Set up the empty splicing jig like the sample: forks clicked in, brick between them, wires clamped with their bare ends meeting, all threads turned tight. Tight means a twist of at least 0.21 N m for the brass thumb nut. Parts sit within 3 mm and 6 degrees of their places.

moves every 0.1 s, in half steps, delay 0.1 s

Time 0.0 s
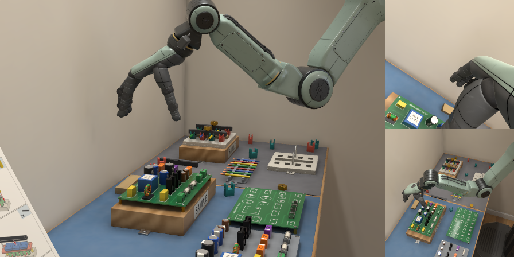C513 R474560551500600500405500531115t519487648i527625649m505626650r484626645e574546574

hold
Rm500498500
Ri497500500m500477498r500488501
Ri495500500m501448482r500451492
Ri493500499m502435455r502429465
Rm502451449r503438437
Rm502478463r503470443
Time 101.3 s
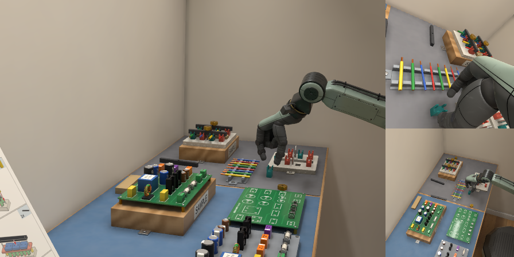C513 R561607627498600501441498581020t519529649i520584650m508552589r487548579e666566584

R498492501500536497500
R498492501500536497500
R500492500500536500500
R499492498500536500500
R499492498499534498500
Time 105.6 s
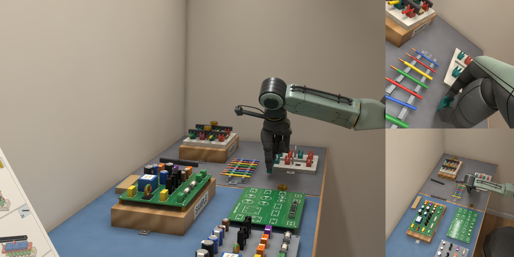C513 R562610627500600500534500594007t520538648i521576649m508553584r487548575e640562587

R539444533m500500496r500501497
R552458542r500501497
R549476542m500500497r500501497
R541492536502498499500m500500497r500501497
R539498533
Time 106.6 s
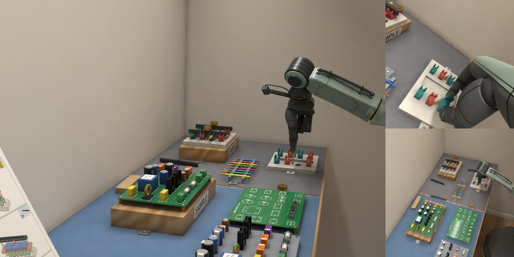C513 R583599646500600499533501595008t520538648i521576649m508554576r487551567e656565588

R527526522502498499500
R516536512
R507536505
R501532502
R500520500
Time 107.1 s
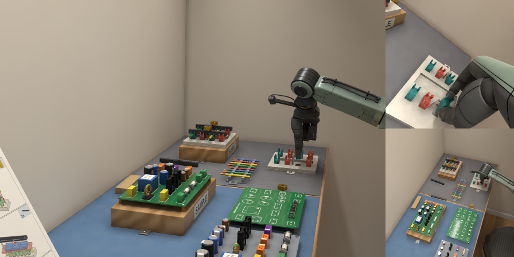C513 R587608649501600500532500595008t520538648i521576649m508554576r487551567e660565587

hold
R500502500
hold
hold
hold
R497506497503500500500
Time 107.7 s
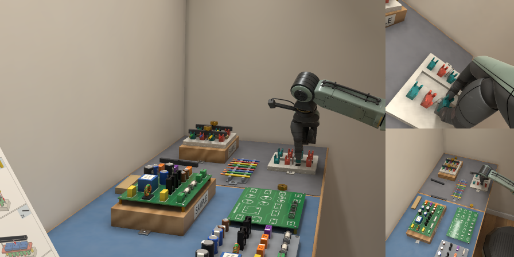C513 R588609649500600500532500595008t520538648i521576649m508554576r487551567e660565586

R496512493506498500500
R499514496
R503510500
R503506503
R500506500
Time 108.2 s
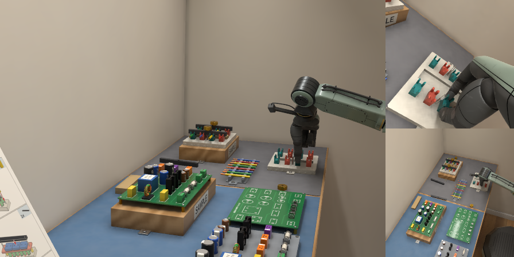C513 R587612648500600502531498595008t520538648i521576649m508554576r487551567e661566586

hold
hold
hold
R500504500t504529488i505471488
R500510500t504533486i506468486
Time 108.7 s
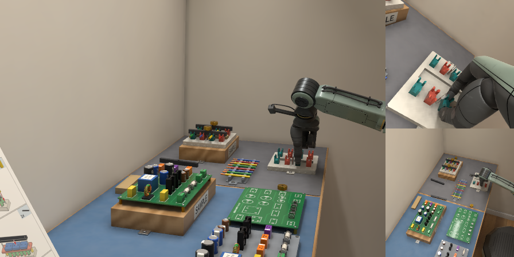C513 R587612648500600502531498595008t520538648i521576649m508554576r487551567e661566586

R500516500t504534486i506466486
R500522500
R500530500i506466485
R500536500
R498536501
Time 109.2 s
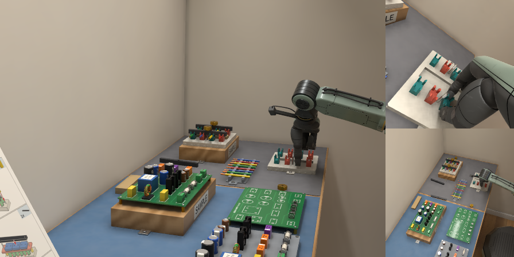C513 R587614648499600504531497595007t519539648i522576649m508554576r487551567e662565586

R500534500
R500524500
R500514500
R500508500
R500504500
R500502500
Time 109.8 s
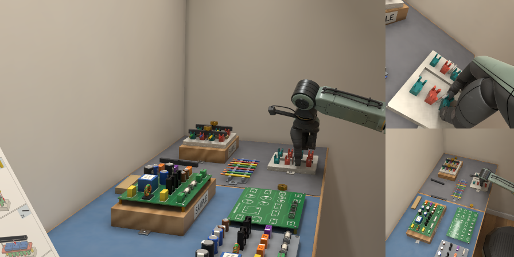C513 R587613648500600503531497595007t519539648i522576649m508554576r487551567e662566586

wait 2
Rt502518494i502482494
R500502500t500501500i500499500
R500500500t500499500i500501500
R500496500
R500476500t500500499i500500499
R500454500t500500499i500500499
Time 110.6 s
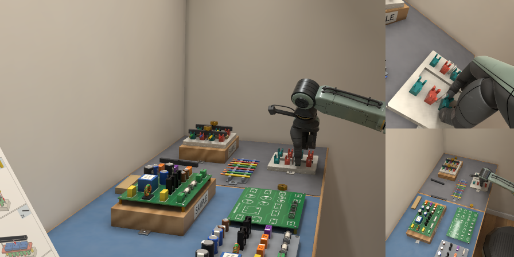C513 R587611648500600502531498595011t519537648i522578650m508554576r487551567e661566586

R500442500t500497500i500503500
R500444500t500494501i499504501m500499505r500498504
R498466501m500498508r500497507
Rt500496501m500498509r500498509
Rr500499507
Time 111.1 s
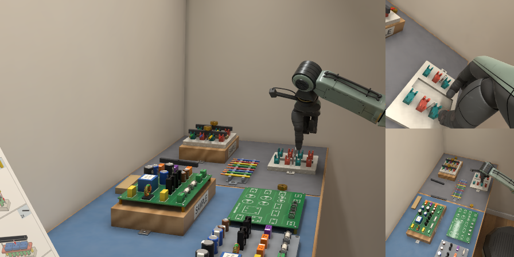C513 R587600648500600502531498595016t519532648i521582650m508552582r487549572e659565587

Ri499500500m500499504r500500505
Rm500501503r500500503
Rt500491501i499512500m500501506r500500503
R500500500t499467501i500533497m498516529r499503518
Rt499445491i500558485m497556547r497531548
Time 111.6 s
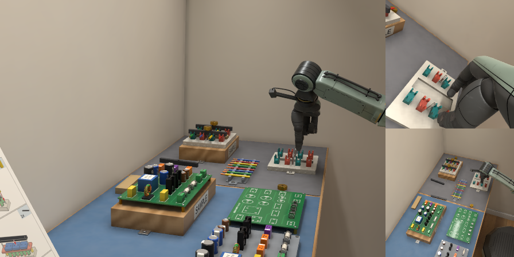C513 R587600648500600502531498595024t519526649i520588650m508552590r487548580e659565587

Rt500442482i505559478m495587538r495581551
Rt498457478i507539481m499588511r496600526
Rt499477484i507519487r500580496
Rt501491491m502524491
Rt502496495r502512493
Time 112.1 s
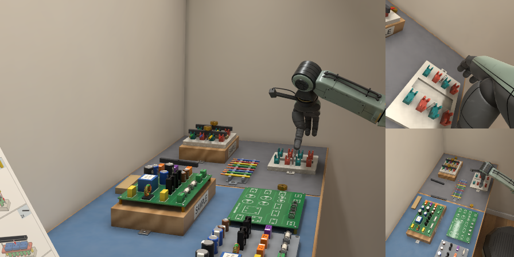C513 R587600648500600502531498595115t518458628i527654627m505653628r483653625e659565587

hold
hold
R500488500500496500500t500502501i500499502m500498502r500498502
R499474498500488500500t500506504i500495505m500495505r500495505
R496460495500478500500t500508509i500492508m500492508r500491508
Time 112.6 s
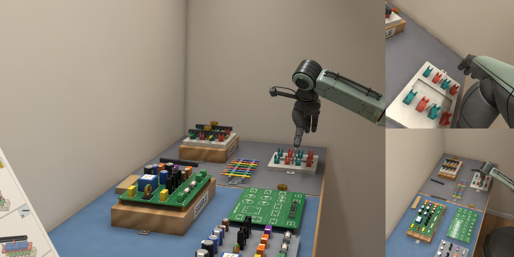C513 R587598648500600502528498596115t519457626i527655627m505655628r484655624e659565587

R492452494499470498500t501511510i500489510m500490510r500490509
R482450489500466497500t501512509i500489509m500489509r500489509
R474450483500464497500t500511507i500488509m500488509r500489509
R466458476499462498500i500489507m500494504r500490508
R459468472499462498500i500496503m500495503r500495504
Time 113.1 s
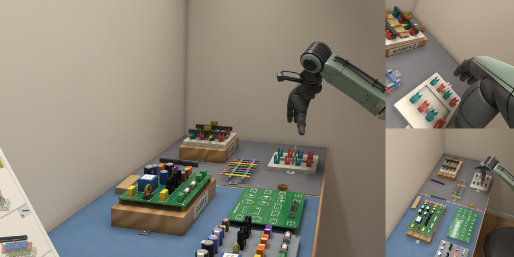C513 R581584644502600502494498600115t519475640i527637642m505638643r484638639e659565586

R454478468502462499500t500502501i500496503m500496503r500496502
R454486468502464499500t500502501
R458492470499468498500i500499500m500499500
R463496476500472500500t500508501i500491503m500494501
R469498479500476500500t500498499i500500501m500499500
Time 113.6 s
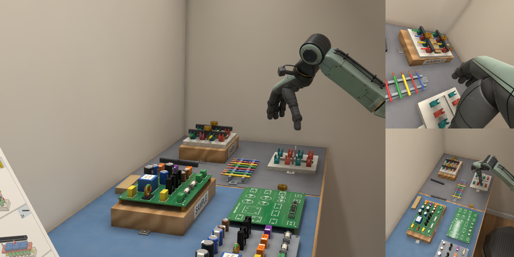C513 R571581637503600504464498593115t519478642i527633644m506634645r484634640e657565587

R473500481500480500500t500501500i500501499m500501500
R468500475500474500500t500512504i500496501m500498501
R457500469500466500500t500500501i500501499m500501500
R451500465500464500500
R450500467500464500500i500505499
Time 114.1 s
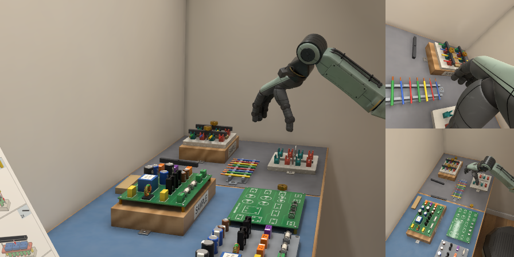C513 R559581629502600505438498578115t519482644i527631645m506633645r484634640e654565587

R454500468502466499500
R461500470502468499500
R469500477500476500500
R476500484498482501500
R473504481500478500500
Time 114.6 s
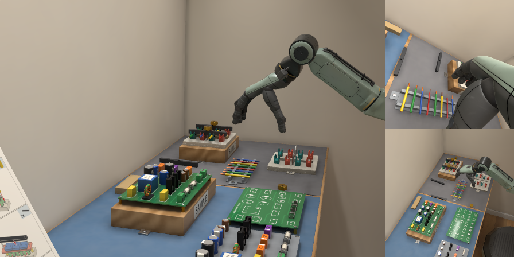C513 R549581622502600507419498559115t519479643i527634645m506633645r484634640e649564588

R466510476500472500500
R465526475500466500500
R468536478501464502500
R481538487501470502500
R493534495501478502500
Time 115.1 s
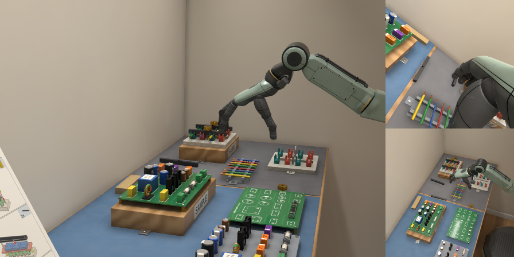C513 R541588616501600508405498532115t519479643i527634645m506634645r484634640e648564588

R500520497500488500500
hold
hold
B501500500
B507500500
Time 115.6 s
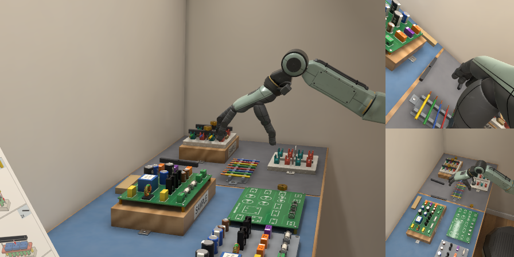C513 R540590615500600509404498527115t519479643i527634645m506634645r484634640e649564588

B520500500
B533500500
B543500500
B549500500
B551500500
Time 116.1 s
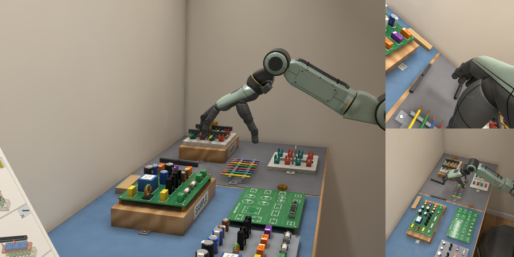C513 R522590621500600509404498527115t519479643i527634645m506634645r484634640e631564594

B547500500
R503498500 B539500500
B529500500
B516500500
hold
